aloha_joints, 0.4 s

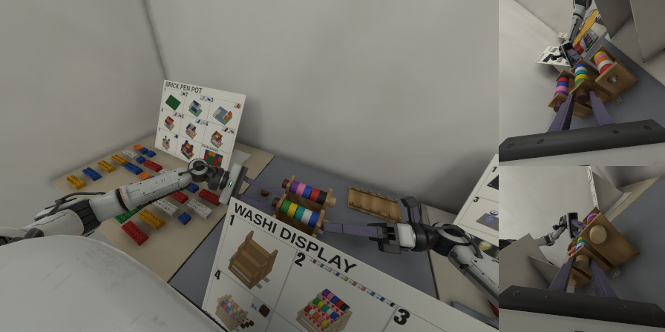R joints 52 29 -62 61 -41 78 -41, 474 -16 83, -28 94 -19, 57 0 -82, 42. L joints 18 55 -29 101 -60 49 -120, 482 150 88, 32 -89 -33, -72 0 -69, 39. Torso joints 385. Base. Camera 143 44 515, 67 39 -63, 51 -86 0
[0.305, 0.962, -0.497, 1.756, -1.043, 0.849, -2.089, 0.30, 0.908, 0.504, -1.083, 1.063, -0.724, 1.368, -0.712, 0.33, 0.385, 0.000, 0.000, 0.000]

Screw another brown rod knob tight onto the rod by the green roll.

[0.412, 0.969, -0.579, 1.728, -1.069, 0.900, -1.880, 0.33, 0.884, 0.554, -1.058, 1.189, -0.801, 1.267, -0.854, 0.33, 0.385, 0.000, 0.000, 0.000]
